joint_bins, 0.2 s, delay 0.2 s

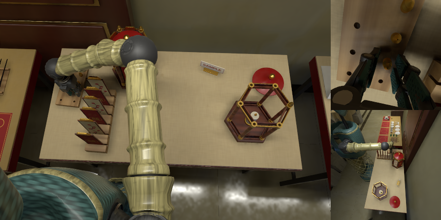R joints 92 -12 55 82 98 55 88, 602 316 45, 0 0 -100, 6 -100 0, 32. Torso joints 782. Base. Camera 156 -255 1252, 33 8 -94, 19 -98 -1

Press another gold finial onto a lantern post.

128 128 128 128 128 128 128 73 128 128 128 128
